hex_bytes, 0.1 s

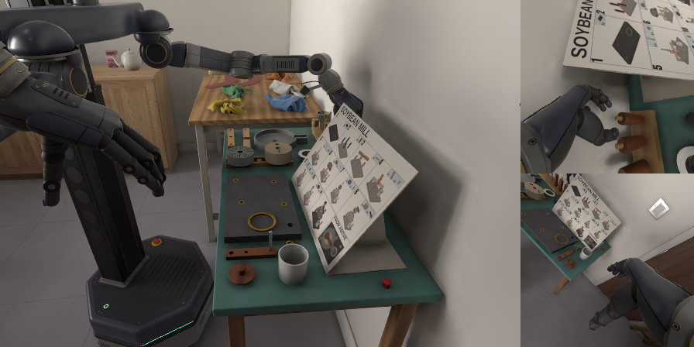R -191 207 318, 0 100 0, 94 0 34, 96, tips 15 -12 123, 21 106 124, 4 106 125, -13 107 122, -28 104 102. L 295 409 976, 24 95 17, -57 0 82, 43, tips 15 -18 124, 24 -76 125, 6 -76 125, -10 -40 66, -21 -39 60. Base. Camera 1301, 0 51 86, 100 1 0

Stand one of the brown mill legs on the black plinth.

80080080080080080000080080080080080080080080080080080080080080080080A7FF82B8008008008D5800800800800800800800800800800800800800800800800800800
